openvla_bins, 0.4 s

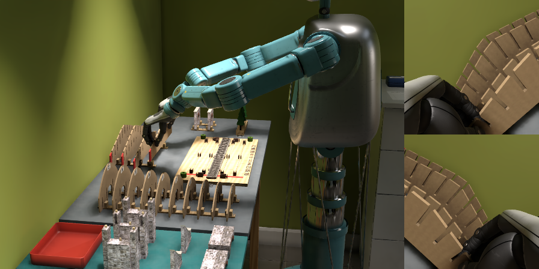R -139 -37 2451, -7 94 32, -98 -11 13, 0, tips 15 39 124, 24 54 125, 6 54 125. L -175 31 2263, -7 95 32, 98 12 -13, 0, tips 15 -39 124, 23 -54 125, 6 -54 126. Base. Camera 817, 0 -95 -31

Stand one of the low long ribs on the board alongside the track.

195 129 117 128 128 128 0 128 128 128 128 128 128 128 129 128 195 130 117 130 128 129 0 128 128 128 128 128 128 128 128 128 128 128 128
